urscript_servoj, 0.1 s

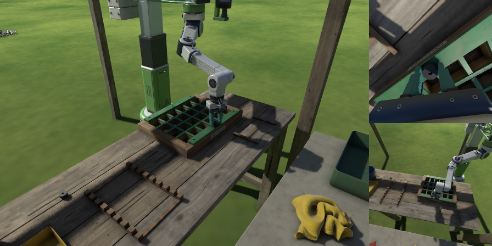R joints 64 86 -104 58 94 -76 -157, 828 -455 80, 0 0 -100, -49 -87 0, 34. Torso joints 477. Base. Camera 1410 -1368 748, -56 64 -53, 76 64 -2
servoj([1.1229, 1.4966, -1.8113, 1.0068, 1.6406, -1.3316, -2.7485])
rq_move(162)
set_torso([0.477])
set_base([0.000, 0.000, 0.0000])

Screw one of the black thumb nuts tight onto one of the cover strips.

servoj([1.1284, 1.5036, -1.8179, 1.0193, 1.6451, -1.3253, -2.6325])
rq_move(254)
set_torso([0.476])
